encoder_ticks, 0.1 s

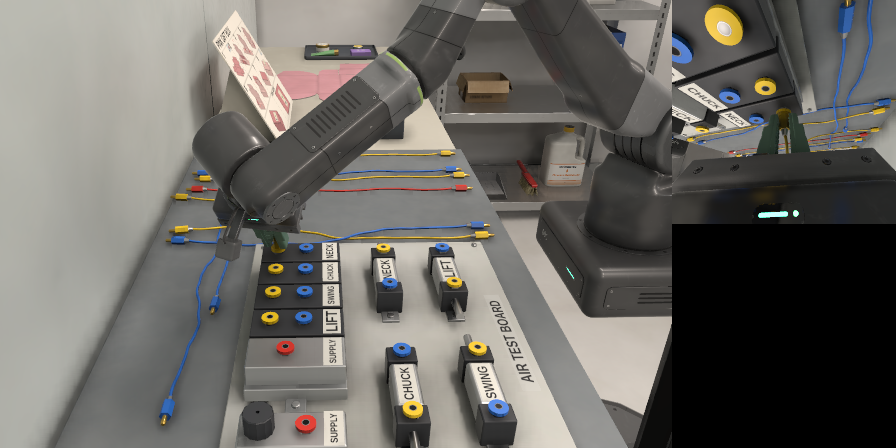R joints -25 61 61 -27 84 138, 641 101 81, -14 -56 -82, 97 -24 0, 12. Torso joints 454. Base. Camera 571 898 524, -2 -88 -47, -100 2 0
1759,2737,2736,1746,3000,3619,12,454,0,0,2048

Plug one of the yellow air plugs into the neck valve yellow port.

1760,2736,2737,1746,3001,3619,27,454,0,0,2048
